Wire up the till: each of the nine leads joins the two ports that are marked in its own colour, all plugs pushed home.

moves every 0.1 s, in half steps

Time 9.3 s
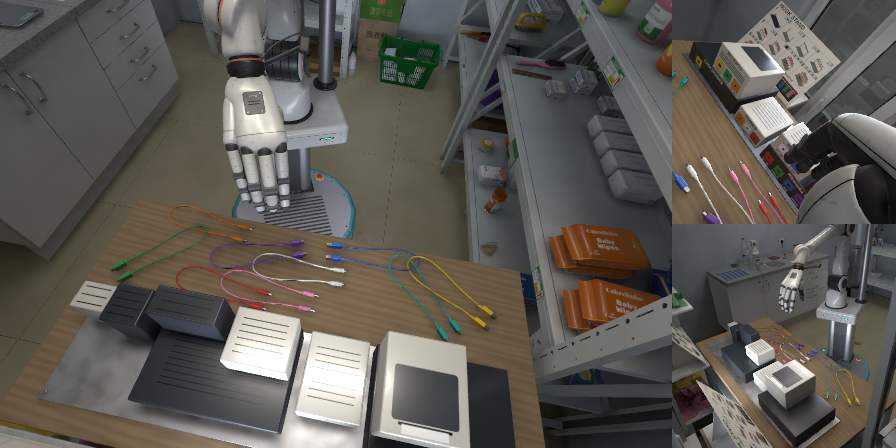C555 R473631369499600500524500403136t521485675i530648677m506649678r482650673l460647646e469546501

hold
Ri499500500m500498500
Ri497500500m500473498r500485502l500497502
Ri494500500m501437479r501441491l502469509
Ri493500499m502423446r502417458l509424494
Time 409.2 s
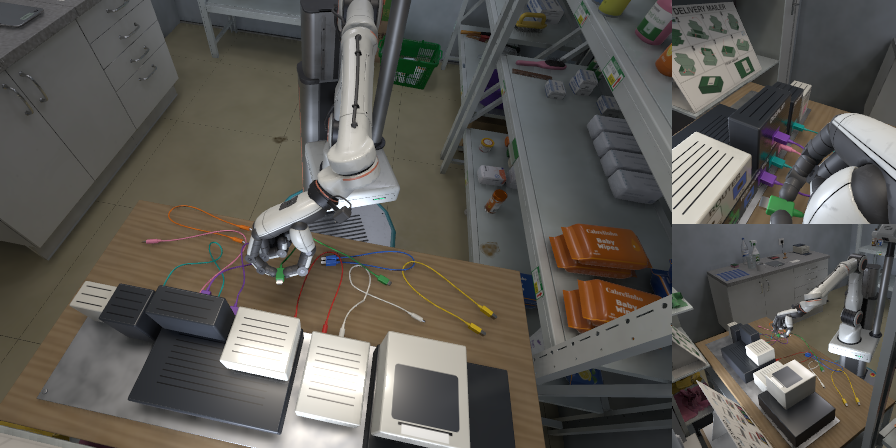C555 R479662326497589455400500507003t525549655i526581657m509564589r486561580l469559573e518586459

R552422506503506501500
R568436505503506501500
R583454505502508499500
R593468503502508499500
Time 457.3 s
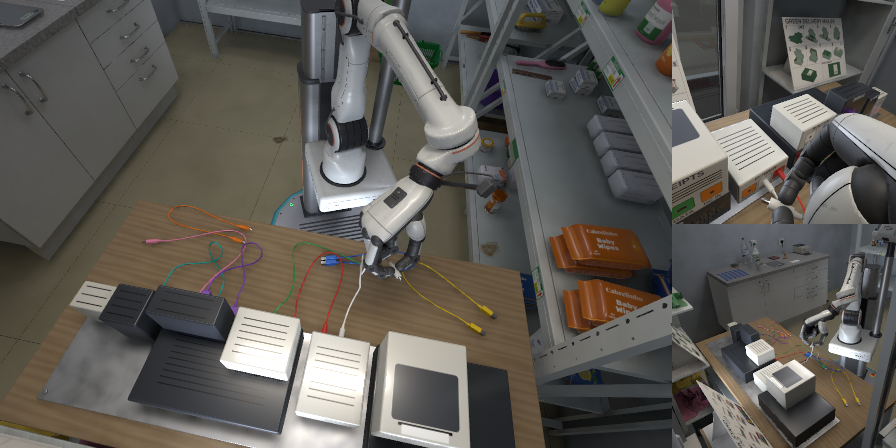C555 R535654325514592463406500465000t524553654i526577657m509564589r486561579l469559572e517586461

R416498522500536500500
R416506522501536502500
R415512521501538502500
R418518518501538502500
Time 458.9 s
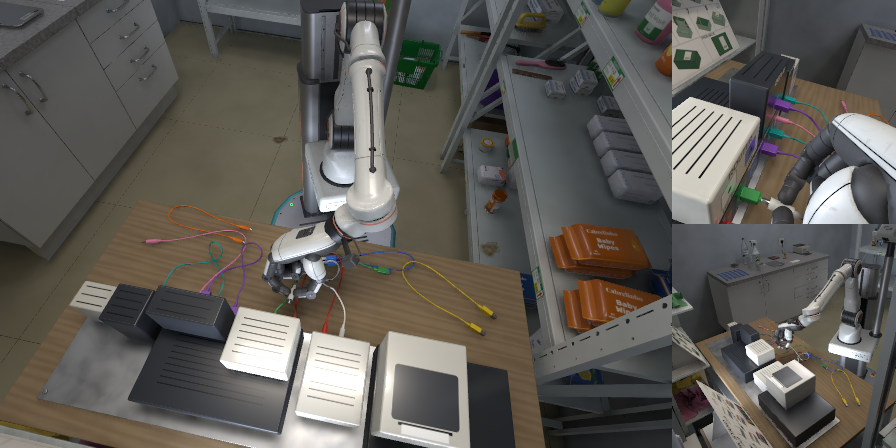C555 R484679321492592462402500522000t524553654i526577657m509564589r486561579l469559572e518588441

R499498503t504521488i505480487m500500498r499501498l500501499
Rt503517491i503483490m500501497r499501497l500501498
R499498498t503512494i503488493
R497496485504498499500t502512494i502488493m499500500r500501500l501500500
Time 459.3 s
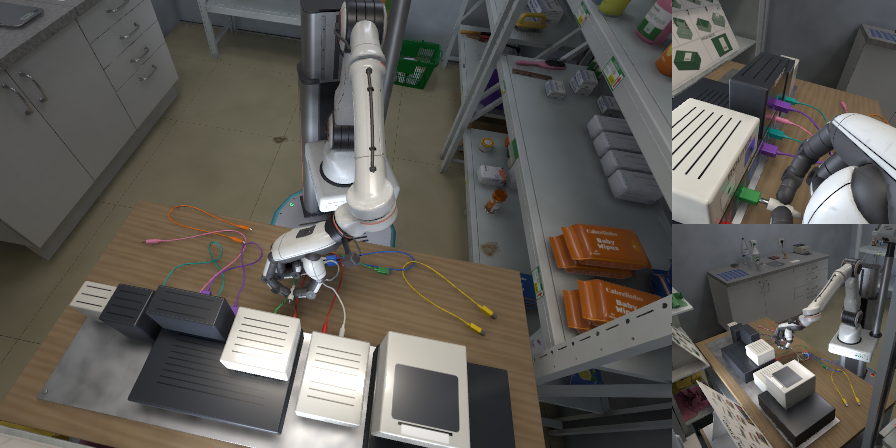C555 R484679321492592461402500522000t525553655i528577657m509565587r485562577l468560571e518588441

R496494469509496499500m500499501r500500501
R494494458513494498500
R493494461512494499500t502514493i502487492m500500502r500500501l500499501
R494496477506496498500t503517491i503484490r500500501
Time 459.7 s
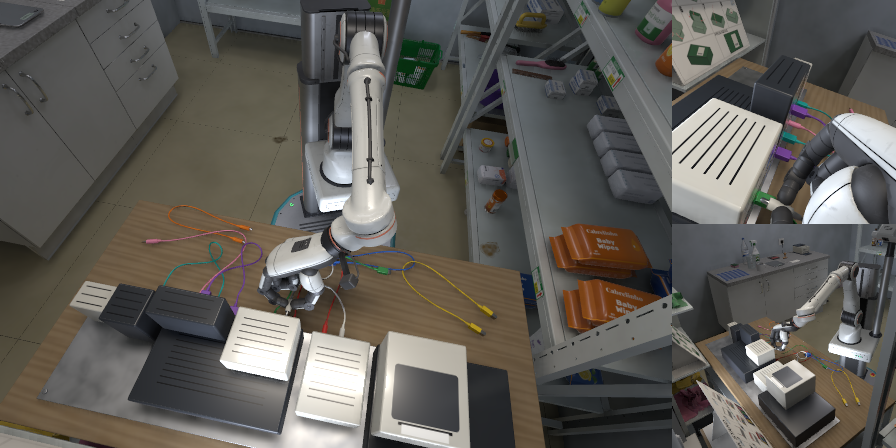C555 R483678314494595469402499518000t525553655i527577657m509564588r486562578l468560571e518591432

Rm500500501
Rt502514493i503487493l501500500
Rt502513493i503488493
Ri502488493
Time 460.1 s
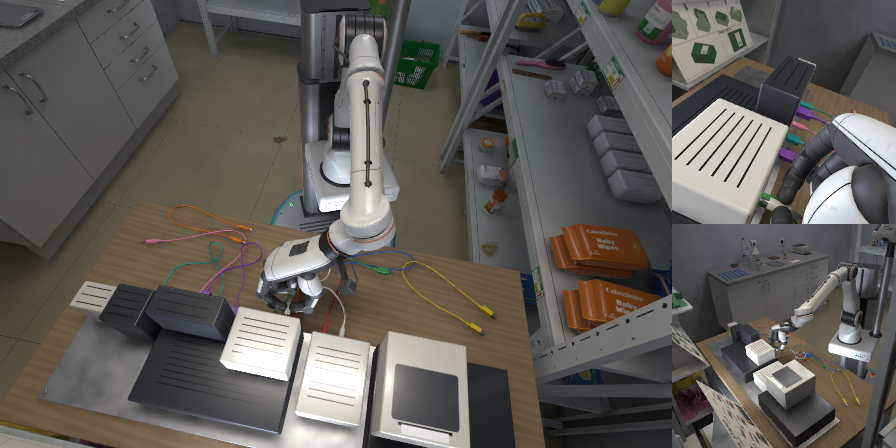C555 R482678313494595470402500518000t525553655i528577657m509564589r486561579l468560572e518591431

hold
hold
hold
R498498501503496501500
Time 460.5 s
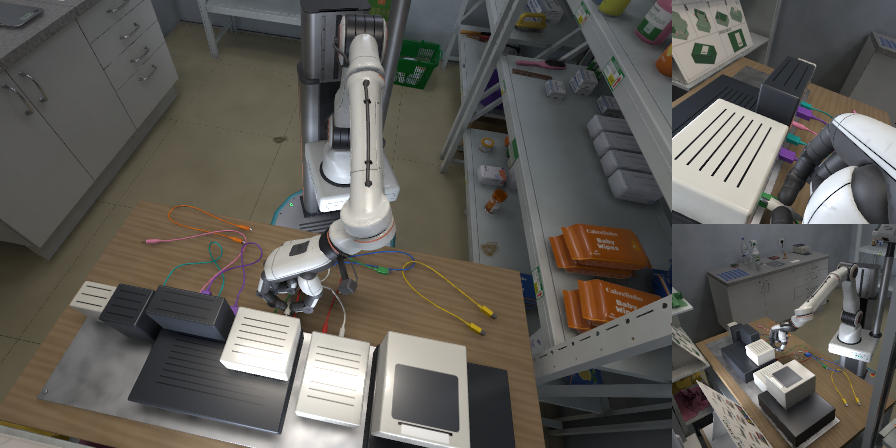C555 R482678313494595469402500518000t525553655i526577657m509564589r486561579l468560572e518591432

R498496501504494499500
R499496498
R499498496
R499498496
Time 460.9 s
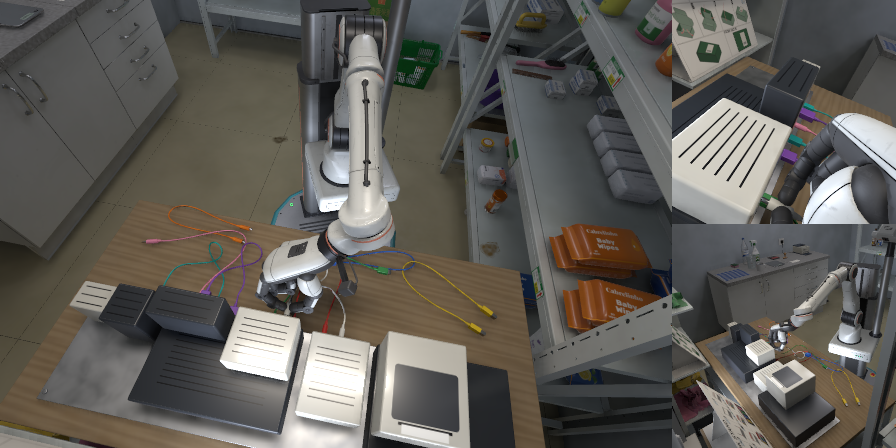C555 R482677312495596471401500515000t525553655i526577657m509564589r486561579l468560572e518591431

R498498494500498500500
Rt502515492i503485492l501500501
Rt503518490i504483489
Rt503521489i504480488
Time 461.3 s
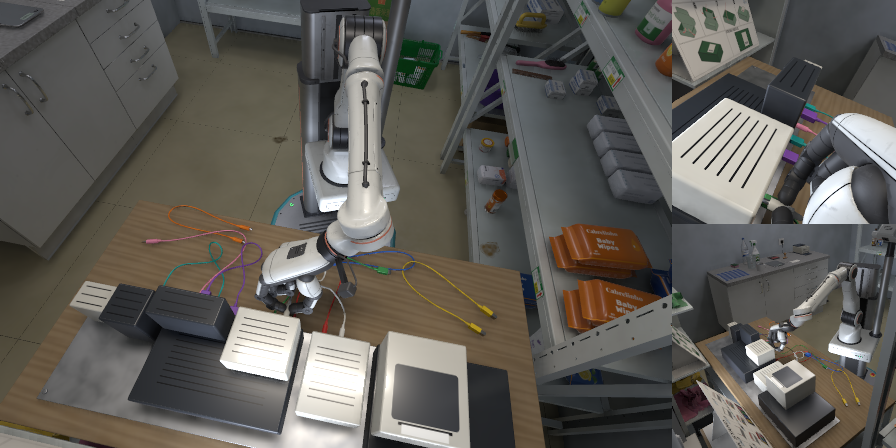C555 R482678312496596472401500514000t525553655i526577657m509564589r486562579l469560572e518591431

Rt504523487i505478486
Rt505527484i506475483
R501498494498502501500
R499498491498504501500
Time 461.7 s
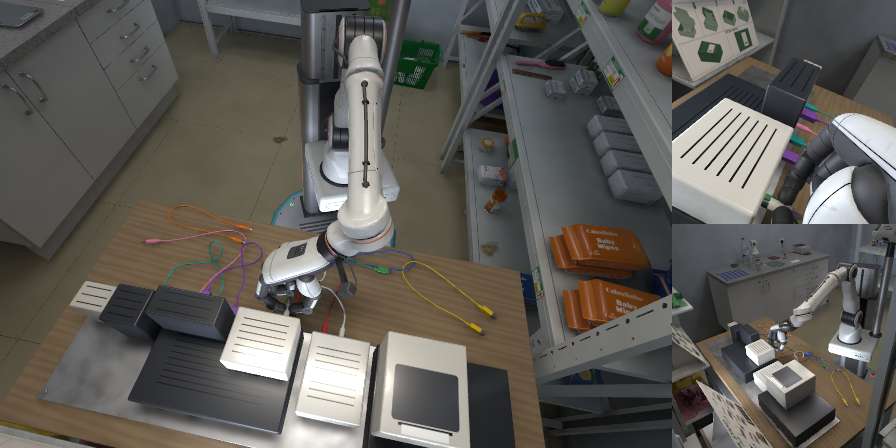C555 R482678312495596471401500515000t525553655i526577657m509564589r486562579l469560572e518591430

R499498488500504500500
R499498488500504500500
hold
hold
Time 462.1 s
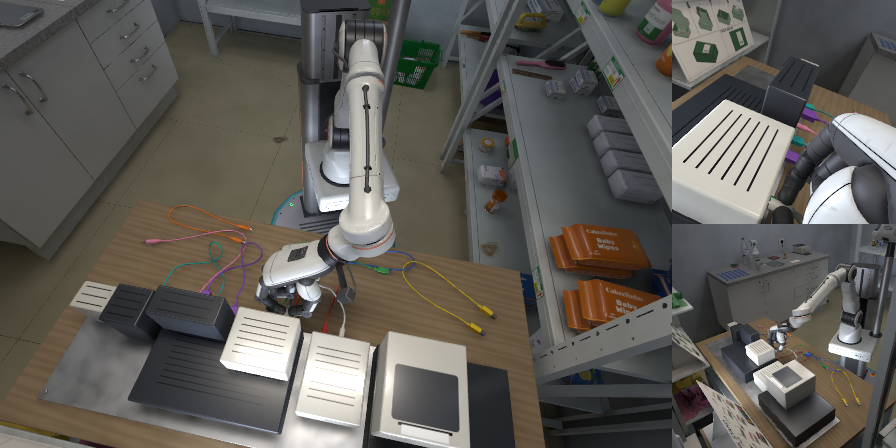C555 R482678311495596471402500518000t525553655i526577657m509564589r486562579l469560572e518592428

hold
R500496493
R499496491502500499500
R499496491503502501500
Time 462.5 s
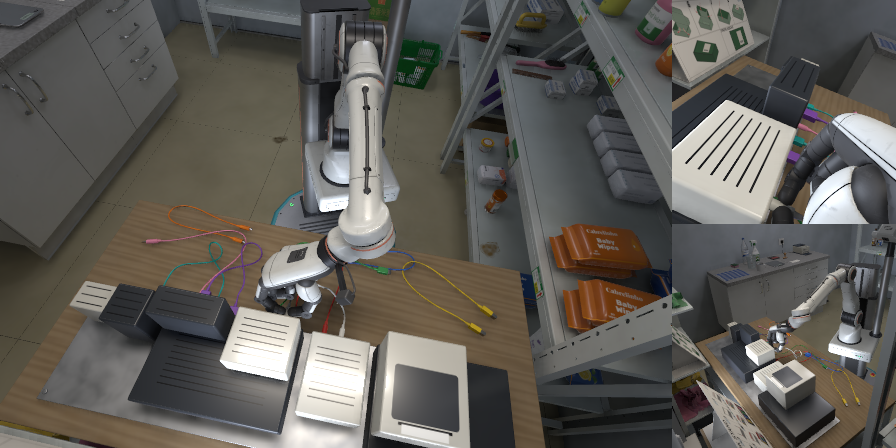C555 R482678310495596472402500519000t524553655i526577657m509564589r486562579l469560572e518593427

R500496493503502501500
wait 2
R500496493
R499496491
hold
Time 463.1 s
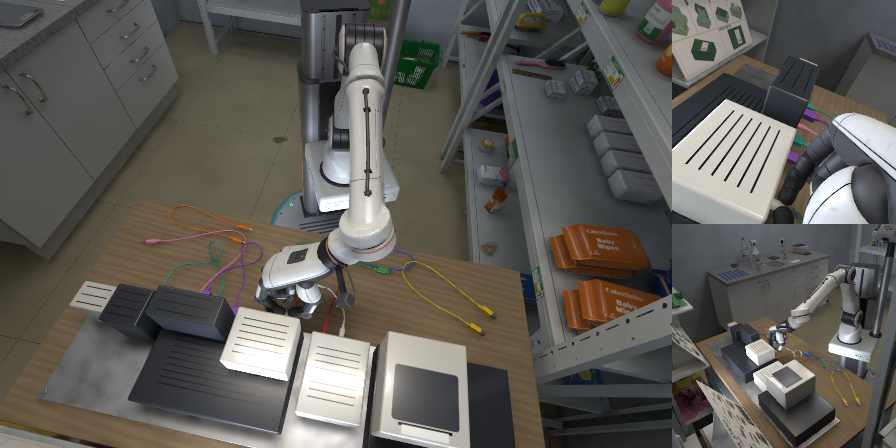C555 R482678310494596473402500519000t524553655i526578657m509564589r486562579l469560572e518593426

hold
R499496496t504520488i504480487
R500498500t501507497i501493497
Rt500499500i500501500
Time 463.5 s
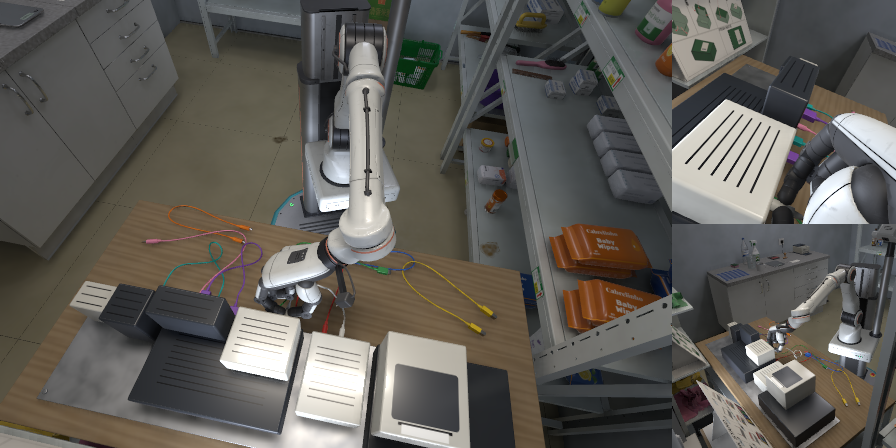C555 R482678310494596473402500519000t524553655i526577657m509564589r486562579l469560572e518593426

hold
Rt500498500i500502500
Rt500497500i500502500
Rt500494500i499507500m500499503r500499502l500499502
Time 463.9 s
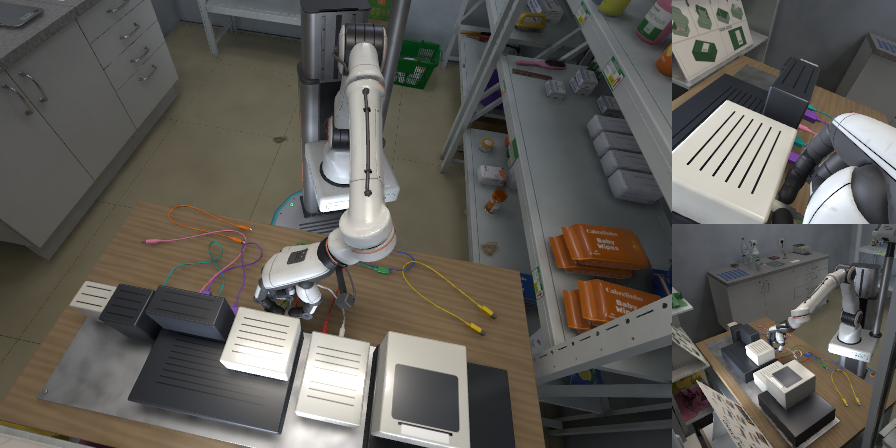C555 R482678310494596473402500519000t524551655i526580657m509564589r486562579l469560572e518593426

Rt500493500i498510499m500499508r500500505l500500504
Rt501496500i499508499m500499508r500499506l500498505
Ri500503500m500500509r500495506l501497508
Ri500499500m500499508r500496506
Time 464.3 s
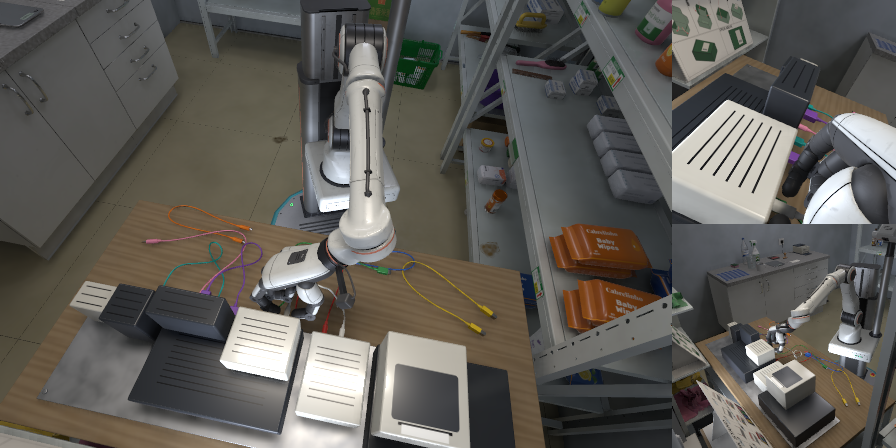C555 R482678310494596473402500519010t524545655i525589657m509563598r486559586l469557578e518593426

Rm500500503r500500505l501500504
R501494504i500499500m499500503r500501505l501500502
R502476518m499500503r500500503l501500502
R503458537m500500503r500499502
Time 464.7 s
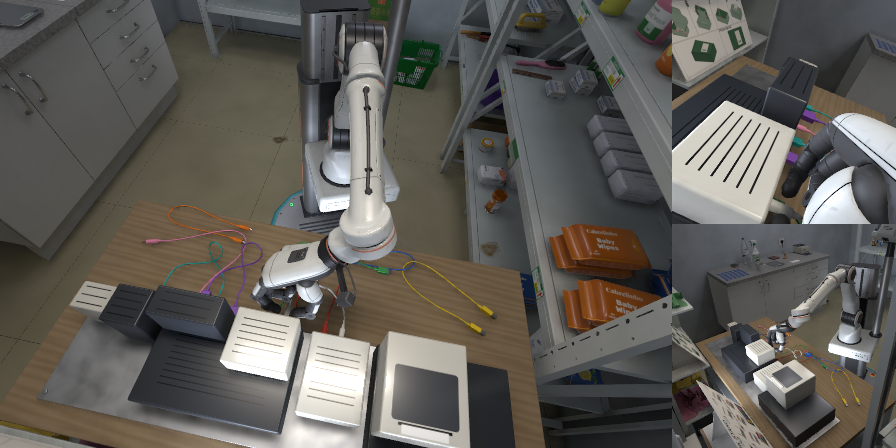C555 R482676311494596473402499519009t525545655i525589657m509562603r486558592l469556583e518592428

R491454562500508500500m500500502r500499501l501499501
R471466579498518501500m500500501
R451488586498524501500r500500501
R438504580499528503500
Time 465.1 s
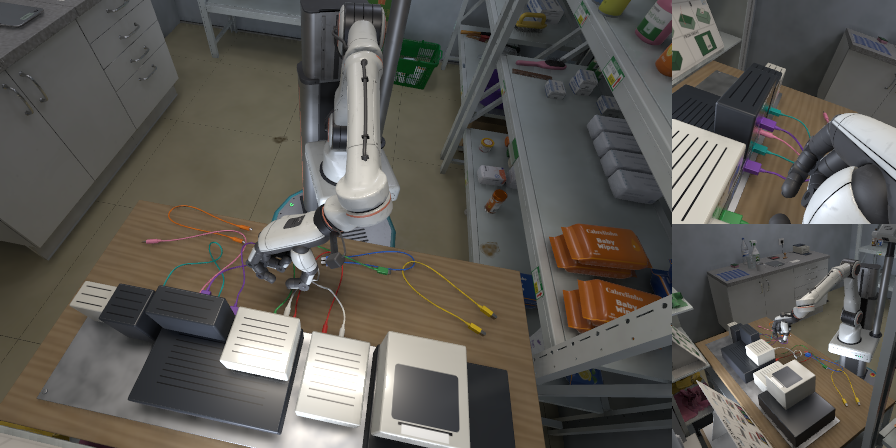C555 R477669326491596472404500529009t525545655i525589657m509562605r486557593l470555584e517589440

R422512571499534503500
R414510558499536503500
R408506550499536503500
R406504543499538503500
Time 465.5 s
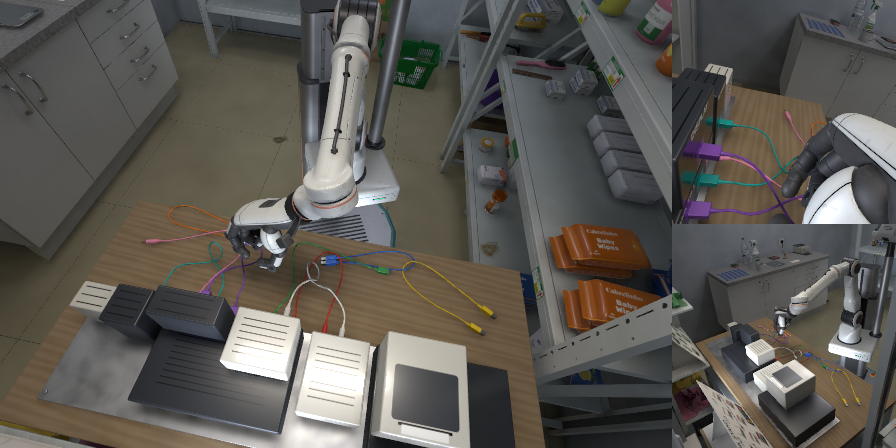C555 R459671339483595473414499551009t525545655i525589657m509562605r486557594l470555584e515588443

R407504541499540503500
R407504538501540504500
R409504537499538506500
R409504537499538506500
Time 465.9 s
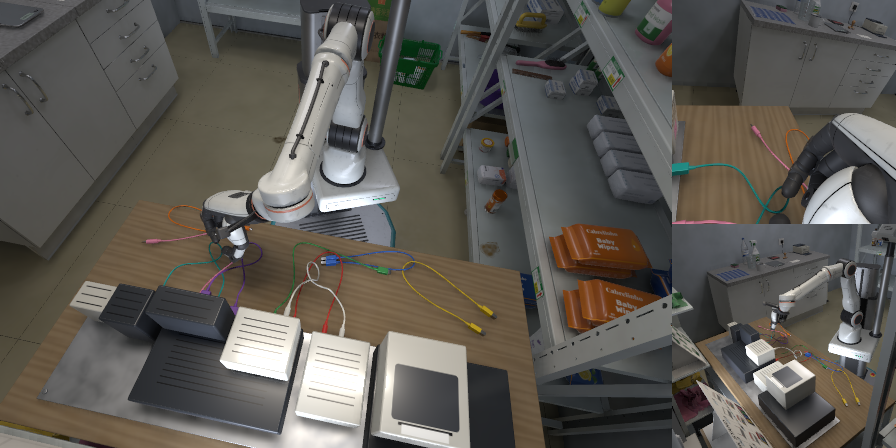C555 R439671347475594478432499573009t525545655i525589657m509562605r486557594l470555584e511590437

R409504537498538504500
R411506536498538504500
R407512538498538504500
R407520538499536506500
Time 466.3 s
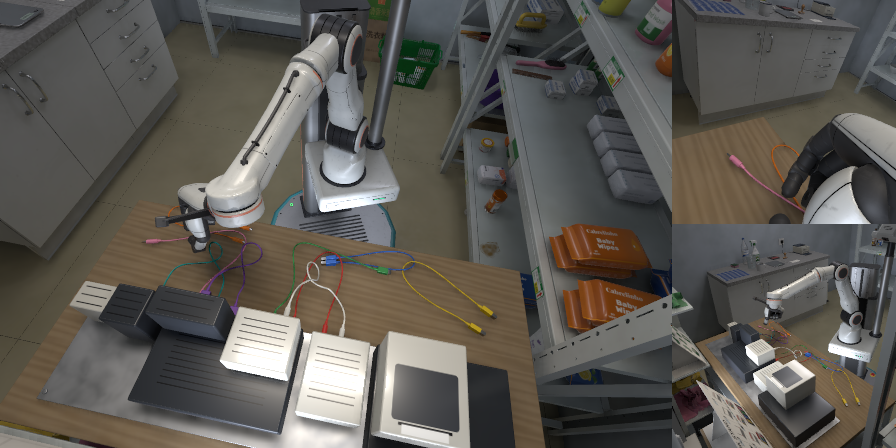C555 R422673355469594484452499588009t525545655i525589657m509562605r486557594l470555584e503593429

R412534537501534504500
R420550535499532503500
R428568533498530504500
R444574528498524504500
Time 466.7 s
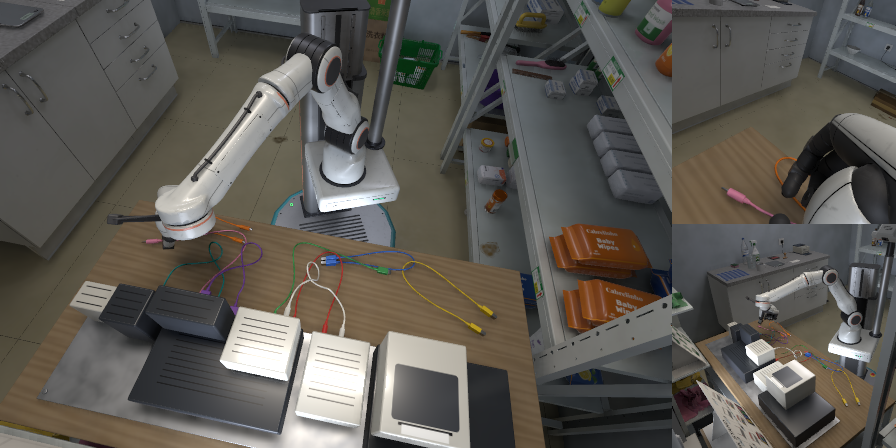C555 R401684364464593492478500598009t525545655i525589657m509562605r486557594l470555584e492600421

R466566521498516504500
R485548510499508503500
R499524503
R503506501
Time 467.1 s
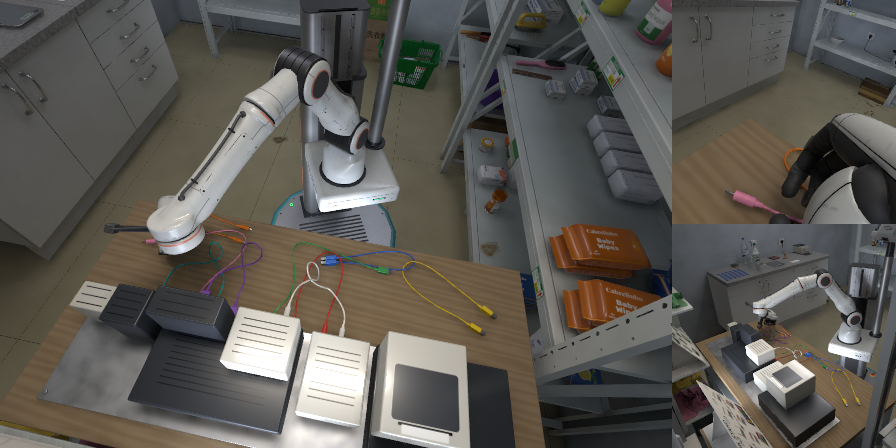C555 R396695366462592495486500599009t525545655i525589657m509562605r486557594l470555584e487604417

hold
hold
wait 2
R503498501
R504498499
